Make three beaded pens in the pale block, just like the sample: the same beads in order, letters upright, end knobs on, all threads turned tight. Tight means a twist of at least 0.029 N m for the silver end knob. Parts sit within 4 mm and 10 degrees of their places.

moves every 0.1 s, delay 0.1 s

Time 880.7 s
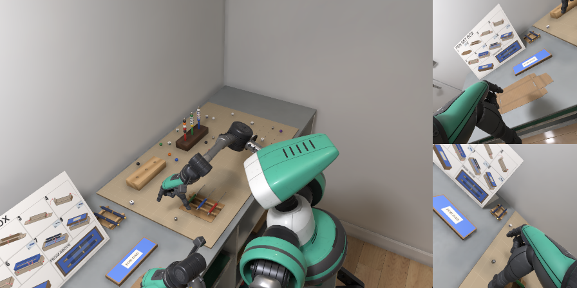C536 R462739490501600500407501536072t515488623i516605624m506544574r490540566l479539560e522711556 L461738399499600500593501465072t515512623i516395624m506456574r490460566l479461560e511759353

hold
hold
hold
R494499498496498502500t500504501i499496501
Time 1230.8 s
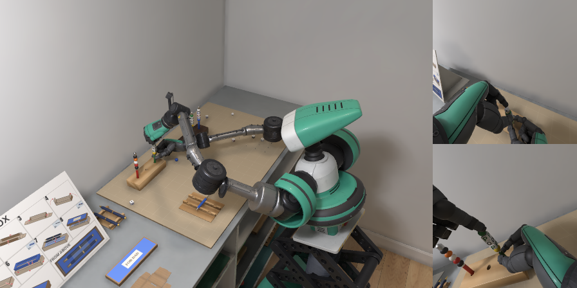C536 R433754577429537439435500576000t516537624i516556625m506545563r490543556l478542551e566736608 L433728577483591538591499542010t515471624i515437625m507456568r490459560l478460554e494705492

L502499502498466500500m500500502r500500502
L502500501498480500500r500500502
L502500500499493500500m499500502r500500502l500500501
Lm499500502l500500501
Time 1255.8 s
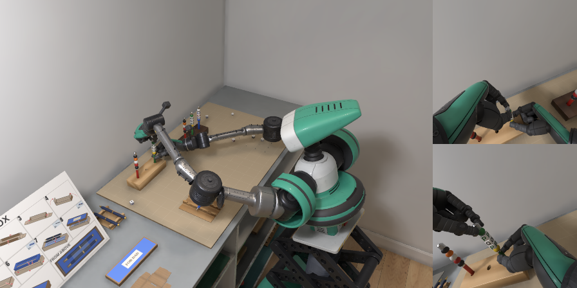C536 R433754577429537439435500576000t517537625i516556626m506545563r490543556l478542551e566736608 L432728576521591535585500448000t515464624i517442626m507455563r490457556l478458551e491714483

hold
L500499500500496500500t501496499i500504499
L501499500500490500500t501500500i500501500
L503499499499476500500t500501500i500499500
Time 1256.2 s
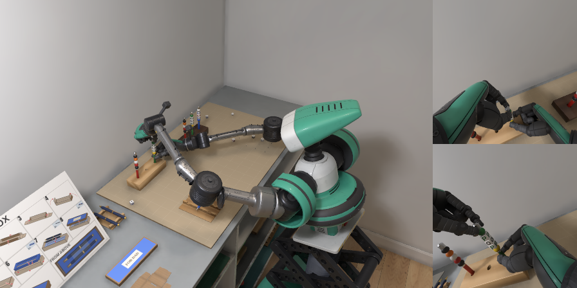C536 R433754577429537439435500576000t517537625i516556626m506545563r490543556l478542551e566736608 L432728576520591536588500452001t515464624i516442626m507455563r490457556l478458551e491714483

L504499498499462500500t500502500i500499500
L505499499499453500500t500502500i500498500e508478508
L505501501499448500500t500503500i500498500e509475525
L504501502499446501500t500504500i499495499m500502503r500501504l500500502e509479542
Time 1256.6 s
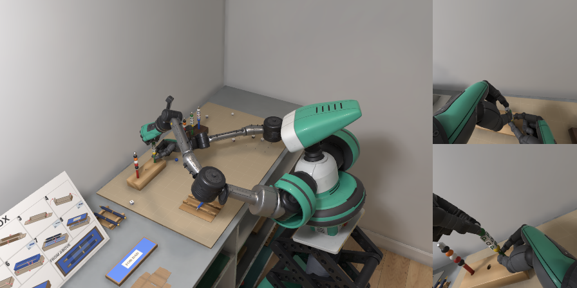C536 R433754577429537439435500576000t516537625i516556626m506545563r490543556l478542551e566736608 L432728576497591541600499508005t515467624i516439626m507455563r490457556l478458551e493708482

L503500502498447501500i499496499m500501504l500501503e511485555
L503501502498455500500i499498499m500501508r500502507l501502506
L503500502499465500500m500499505
Rt501518494i503483493 L502501500499480500500m500500503r500500504l500500503
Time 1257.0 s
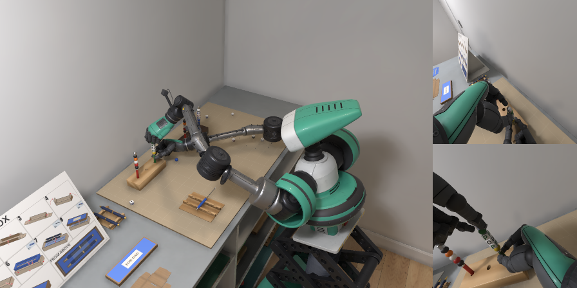C536 R433754577429537439435500576000t516537624i516556626m506545563r490543556l478542551e566736608 L433728576471591529570499572009t515470624i515436625m507457569r490459561l479460555e497702502

Lm499500502r500500502l500500502
L500500499499499500500m499500502r500500502l500500502
hold
Lm500500502r500500502
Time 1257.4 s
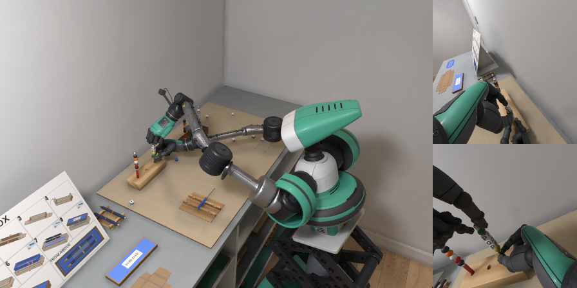C536 R433754577429537439435500576000t516537625i516556626m506545563r490543556l478542551e566736608 L433728576468592525561500579009t515470624i515436625m506456571r490459565l479460558e499702509

L500499501m500500502r500501501l500501501
L499499502m500500502
L498498504
Lm500500501
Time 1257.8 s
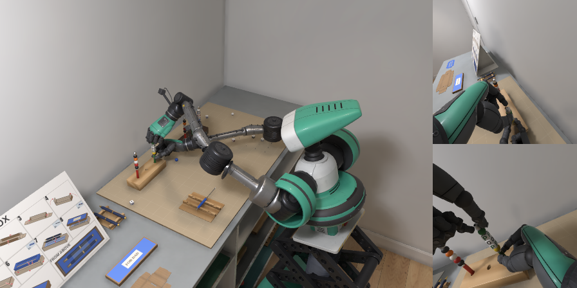C536 R433754577429537439435500576000t516537625i516556626m506545563r490543556l478542551e566736608 L432728577468592524561500579009t515470624i515436625m506456573r490460566l478461560e500702510

hold
hold
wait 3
L500500499t500496500i500504500
L501500498501500501500
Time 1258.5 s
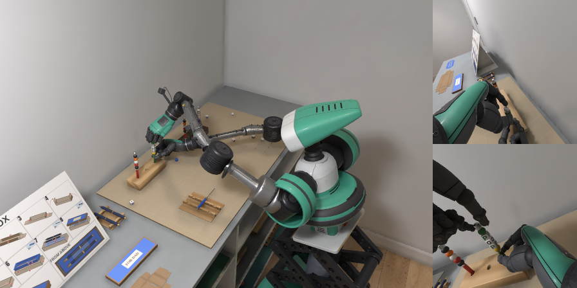C536 R433754577429537439435500576000t516537625i516556626m506545563r490543556l478542551e566736608 L432728577468592524561500579009t515470624i515436625m506457574r490460566l478461560e500703511

L501500498501501501500t500496500
L500499499500504500500t500496500i500504500
L499499500500512500500t500496500i500504500e497496484
L499500499500521500500t500496500
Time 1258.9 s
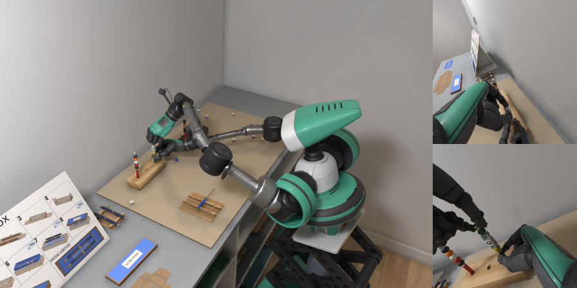C536 R433754577429537439435500576000t516537625i516556626m506545563r490543556l478542551e566736608 L432728577468591526563500578003t515466624i516440625m506457574r490460566l478461560e499702509

L499500497500532499500t500498499i500502499
L498499497501542499500t501494498i501506498m500500498r500499499l501499499
L497499498501547500500t501490496i502510496m500500497r500500497l501500497e490513453
L497499500501548500500t501489496
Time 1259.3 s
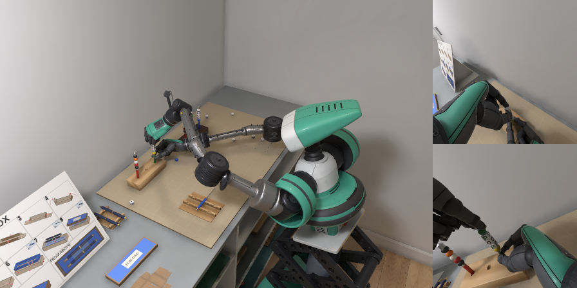C536 R433754577429537439435500576000t516537625i516556626m506545563r490543556l478542551e566736608 L432728577483592537591500542001t515465624i516441625m506456574r490460566l479461560e495704492

L497498501501549500500t501489497i502510497m500500497r500500497l501500497
L496499501501548500500t501489497m500500497r500500497l501500497
L495499500501542500500i501510497m500500497r500500497e495513504
L497499500502535500500m500500497r500500497l500500498
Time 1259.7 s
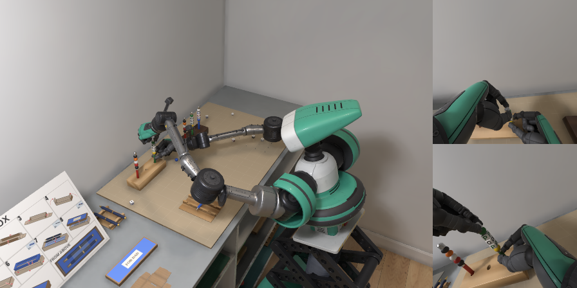C536 R433754577429537439435500576000t516537625i516556626m506545563r490543556l478542551e566736608 L432728577512592538596499471000t515464624i517442625m506456570r490460562l480461556e492712482

L499498501502521500500m500500497r500500497l500500498
hold
Lm500500497r499499498l500499498
hold
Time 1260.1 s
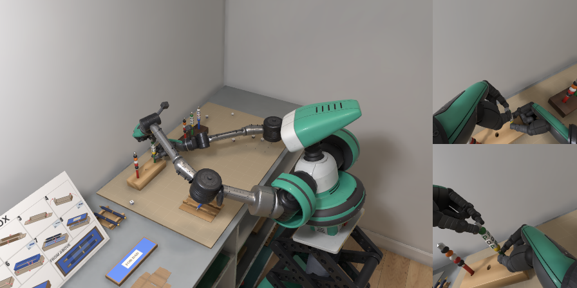C536 R433754577429537439435500576000t516537625i516556626m506545563r490543556l478542551e566736608 L431728577524591533581500441000t514464624i516442625m506456567r491460559l479461553e491714486

Lt502492497i501508497r500499499
L500500500500497500500t500497499i500503499m500500501r501500500l500501500
L501500499500491500500t500501500i500499500r501501501l500501501
L503499499499476500500t500501500i500498500r500501501
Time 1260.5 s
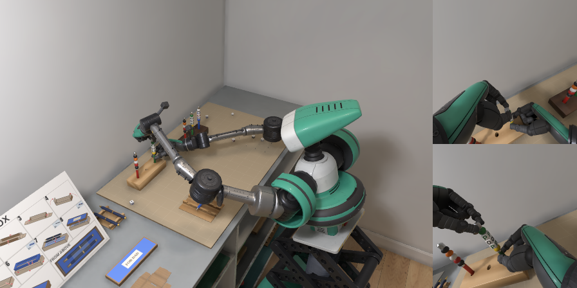C536 R433754577429537439435500576000t516537625i516556626m506545563r490543556l478542551e566736608 L431728577523591534582500443001t514465624i516442625m506456565r491459558l479460552e491714486

Rt500517493i503482493 L504500498499461500500t500502500i500498500
L505500499499452500500t500502500i499498500e508480499
L504500500499449500500t500504500i499496500e509477516
L504500501499447501500m500500502r500500502l501500502e510476534
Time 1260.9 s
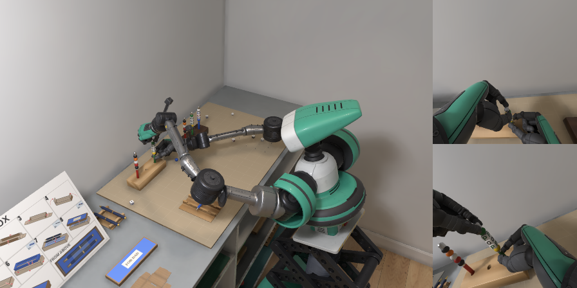C536 R433754577429537439435500576000t515537624i516556626m506545563r490543556l478542551e566736608 L432728577504591541600499491004t514467624i516440625m506456566r491460559l479461553e493709482

L504500502499444501500t501503500m500502504
L503499502499450501500m500501504r499499504l500499504
L503500502499460500500m500501504r499499504l500500503
L502500501499474500500l500500503
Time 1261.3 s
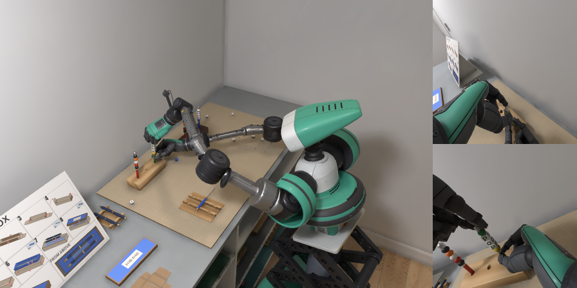C536 R433754577429537439435500576000t515537624i516556626m506545563r490543556l478542551e566736608 L432728577474591532577500563009t515470624i515436625m507457570r491460561l479461555e497702500

L502500501m500500502r500500502l500501502
Lm500500502r500500502l500500502
Lr500500502
Lm500499502
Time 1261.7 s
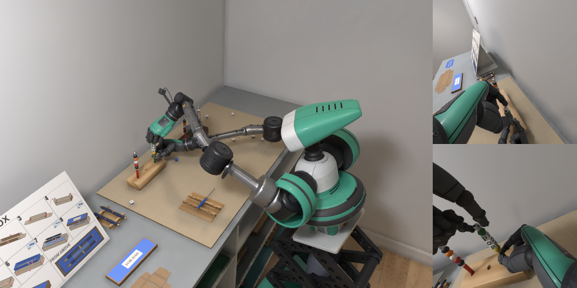C536 R433754577429537439435500576000t515537624i516556626m506545563r490543556l478542551e566736608 L432728577467591525561500579009t515470624i515436625m507458572r490460564l479461559e500702510

L501500500
L502500499
hold
hold
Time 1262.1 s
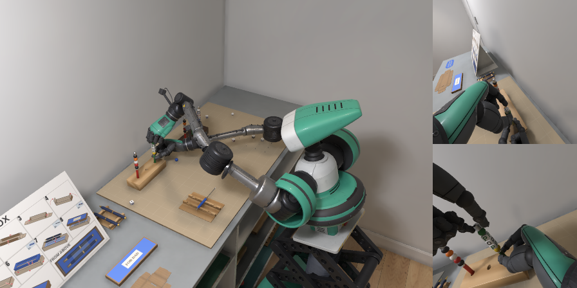C536 R433754577429537439435500576000t515537624i516556626m506545563r490543556l478542551e566736608 L433728577467591525561500579009t515470624i515436625m507457574r490460566l478461559e500702509

hold
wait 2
L500499499t500496500i500504500
L500498499500500499500t500495500
Li500505500
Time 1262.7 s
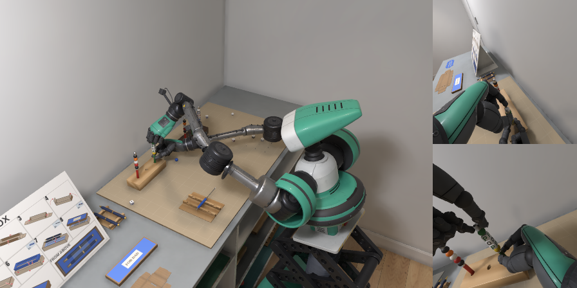C536 R433754577429537439435500576000t515537624i516556626m506545563r490543556l478542551e566736608 L433728577467591525561500579009t515470624i515437625m507457574r490460566l478461559e500702509

L500499500500501500500t500496500i501505500
L500500500t500496500i501505500
L500500499500503500500t500500499i500502500
L500500499500511500500t500496498i500504498e497496484
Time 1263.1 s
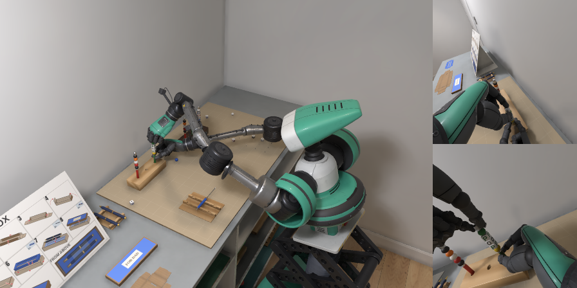C536 R433754577429537439435500576000t515537624i516556626m506545563r490543556l478542551e566736608 L433728576468591526562500578002t515466625i516442626m507457574r490460566l478461559e499702509

L499500499500519500500t501491497i501508497m500500497r500500497l501500498
L499500498500528499500t501488497i502511496
L498500498500535499500m500500497r500500497l501500497
Rt502517494i503482492 L497500499501540500500m500500497r500500497l501500497e491510457
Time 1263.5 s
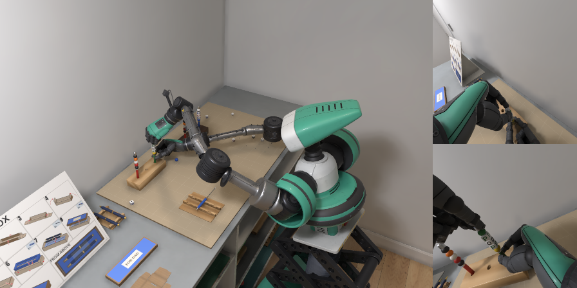C536 R433754577429537439435500576000t515537624i516556626m506545563r490543556l478542551e566736608 L432728576479592534585500553000t515465624i516443625m507456572r490460563l479461558e497702498

L497500499501541500500m500500497
L498499500501537500500m500500497r500500497l500500498
L498500500501530500500m500500497r500499497l500500498
L498500500501517500500
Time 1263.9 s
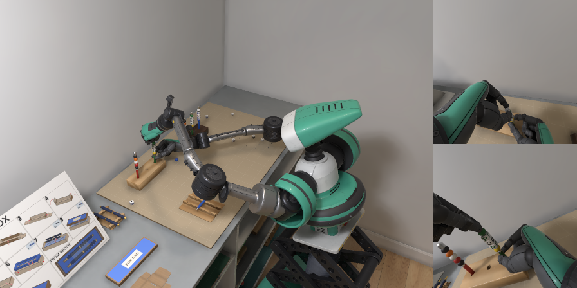C536 R433754577429537439435500576000t515537624i516556625m506545563r490543556l478542551e566736608 L432728576500592540600500500000t515464624i516443625m507456568r490460560l479461555e493707483

L499499500501506500500m500500497r500499497l500499498
Lt501492497i501509497m500500497l500499498
Lt501493498i501507498r500499498
L500500500500502500500t501494498m500499498l500499499
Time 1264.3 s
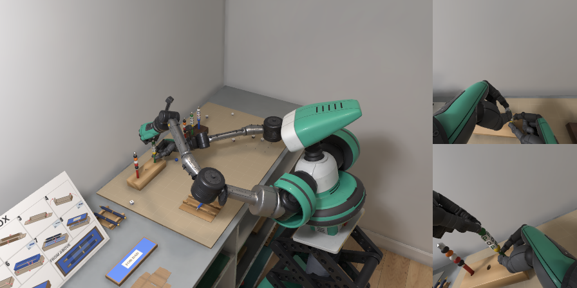C536 R433754577429537439435500576000t515537624i516556625m506545563r490543556l478542551e566736608 L432728576504591540599500489000t515465624i516443625m507456565r490459557l479460552e493709481

L500500500500514500500i501506498r500498499
L499499500500527500500t500496499i501504499m500499500r500499500l500499500e496508501
L497499500500533500500m500500502r500500502l500500501
L497499501501532500500t500495499l501500502
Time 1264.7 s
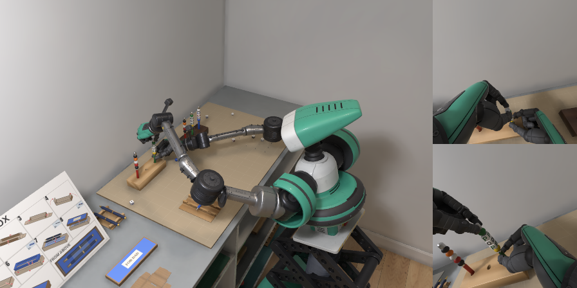C536 R433754577429537439435500576000t515537624i516556625m506545563r490543556l478542551e566736608 L432728576515592537593500463002t515465624i516442625m507455564r490457557l478459552e492711481

L499499501501521500500t500494498i500506498
Lt500493498i500507498
Lt500493498i501508498
Lm500500499r499500499l500500499
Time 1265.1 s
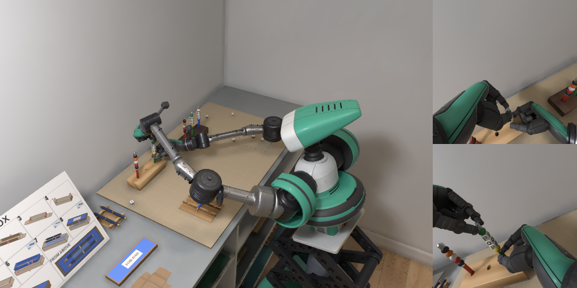C536 R433754577429537439435500576000t516537624i516556625m506545563r490543556l478542551e566736608 L432728577524591533581500441001t515465624i516442626m507455566r490458559l479459553e491714486

Lt501495498i501505498r500500499
L500500500500496500500t500498499i500501499m499500500l500500499
L501500499500490500500t500501500i500499500m500500501r500500501l500500501
L503500498499475500500t500501500i500498500r500500501e505488486
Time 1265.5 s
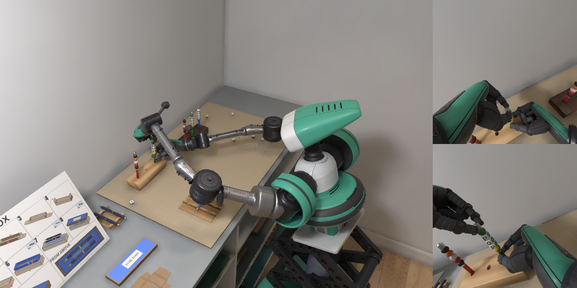C536 R433754577429537439435500576000t516537624i516556625m506545563r490543556l478542551e566736608 L432728577523591534583500445002t515466624i516442625m506455565r490458558l478459552e491714485

L504500499499460500500t500502500i500498500
L505500499500452500500t500502500i499497500
L505501500499449500500t500504500i499496500
L504500501499446500500t500503500i499496500m500500502r500500502l500500501e510477536
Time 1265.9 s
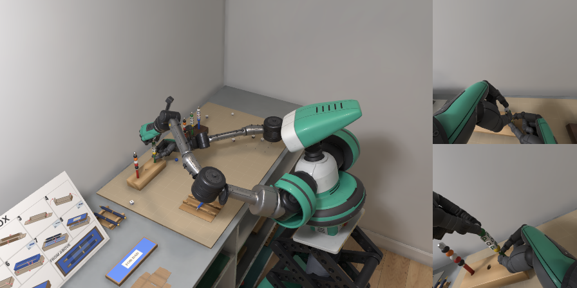C536 R433754577429537439435500576000t515537624i516556625m506545563r490543556l478542551e566736608 L432728576500591541600499502006t515468624i516439626m507455566r490458559l478459553e493708481

L503499502499444501500m500502504r500500503l500500502e512480554
L503499502498450501500m499500503r500499503l501502503
L504500503498461500500m499500502r500500502l501502503
L503500501499476500500m499500502r500500502l501501503
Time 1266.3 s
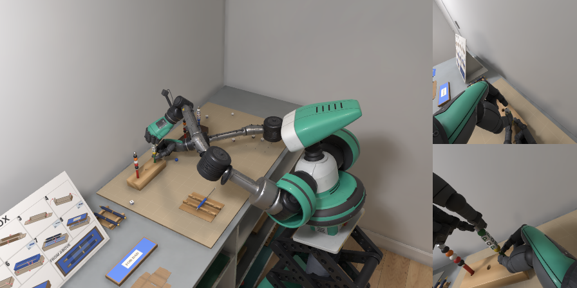C536 R433754577429537439435500576000t515537624i516556625m506545563r490543556l478542551e566736608 L432728576472591530572500570009t515470624i515436626m507456569r490458562l479460556e498701500

Lm500500502l500500502
Lm500500502r499500502l500500502
Lm500500502
Lm500500502r500501501
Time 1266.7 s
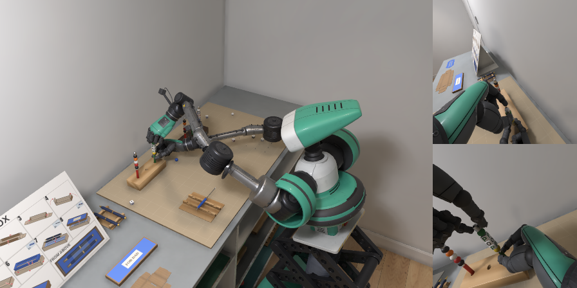C536 R433754577429537439435500576000t515537624i516556625m506545563r490543556l478542551e566736608 L433728576468591525561500579010t515470624i515436626m506456571r490458564l479461559e500702509

Lm500500502r500501501
L500500501m500500502
Lr500501501
hold
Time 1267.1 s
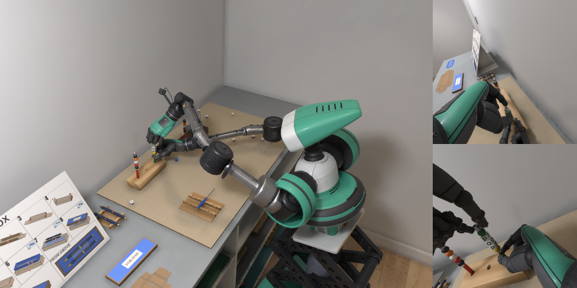C536 R433754577429537439435500576000t515537624i516556625m506545563r490543556l478542551e566736608 L433728577468591525561500579009t515470624i515436626m506456574r490459565l479461559e500702509

Lr500501501
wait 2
Lt500497500i501505500
L501499499t500496500i501506500
L501499499500501500500i501506500
L501499500500503500500t500497500i500506500
